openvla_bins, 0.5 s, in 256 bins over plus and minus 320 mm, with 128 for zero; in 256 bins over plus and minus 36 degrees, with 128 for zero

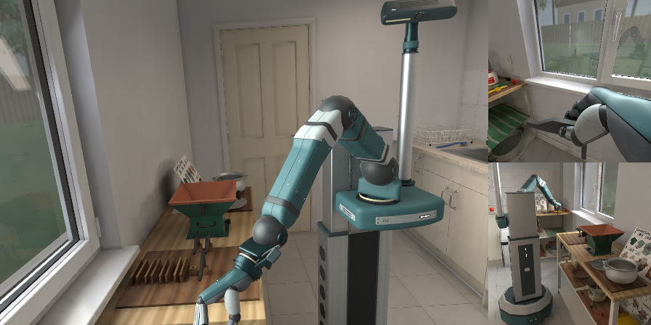R -46 331 547, 5 88 -47, -100 2 -7, 4, tips 15 37 124, 20 55 126, 4 56 125. Base. Camera 668, -6 -97 -23

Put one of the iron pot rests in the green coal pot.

128 128 128 128 128 128 0 128 128 128 128 128 128 128 128 128 142 126 79
